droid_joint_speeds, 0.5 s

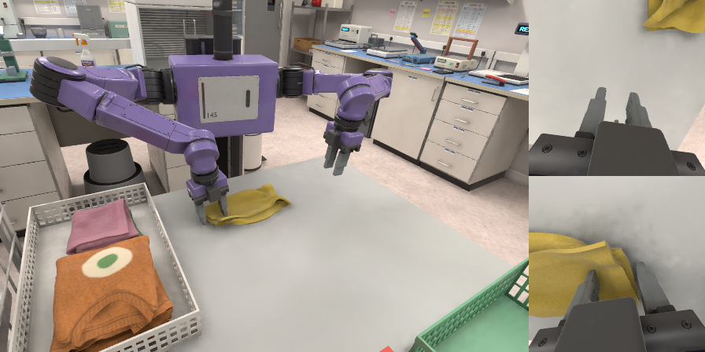R joints 113 43 55 120 -60 -71 75, 413 -123 796, -2 12 -99, 21 -97 -12, 52. L joints 99 59 90 113 -39 -116 12, 449 217 916, -6 -6 -100, -98 -16 7, 30. Torso joints 647. Base. Camera 1072 -246 1319, -80 32 -51, 35 94 5

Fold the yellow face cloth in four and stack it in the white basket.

[0.01, -0.04, 0.00, 0.00, 0.00, 0.01, 0.03, 0.56, 0.00, 0.00, 0.00, 0.00, 0.00, 0.00, 0.00, 0.68, 0.000, 0.000, 0.000, 0.000]
